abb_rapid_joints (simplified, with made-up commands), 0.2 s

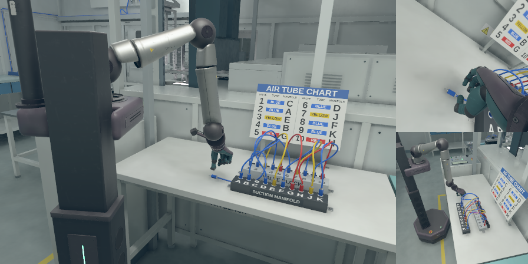R joints 60 72 -5 100 -54 -35 24, 342 -363 50, 3 9 -100, 90 -44 -1, 14, tips 17 26 106, 17 68 108, 6 43 74, -10 40 66, -21 39 59. Torso joints 880. Base. Camera -784 -372 554, 95 8 -29, 9 -100 2
MoveAbsJ [59.8,72.3,-4.7,99.9,-54.1,-34.8,23.8], v10, fine, tool0;
g_MoveTo 14.2;
Set_thumb [17.1,26.4,106.2];
Set_index [17.2,68.0,107.9];
Set_middle [5.8,43.1,74.0];
Set_ring [-9.6,40.4,65.8];
Set_little [-21.0,38.8,59.3];
Set_torso [880.2];
Set_base [0.0,0.0,0.0];

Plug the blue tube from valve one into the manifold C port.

MoveAbsJ [59.7,76.5,-4.6,97.1,-53.1,-36.4,22.1], v100, fine, tool0;
g_MoveTo 14.7;
Set_thumb [17.1,26.3,106.2];
Set_index [17.1,68.4,107.4];
Set_middle [6.2,43.7,73.5];
Set_ring [-9.7,40.6,65.1];
Set_little [-21.6,38.8,59.3];
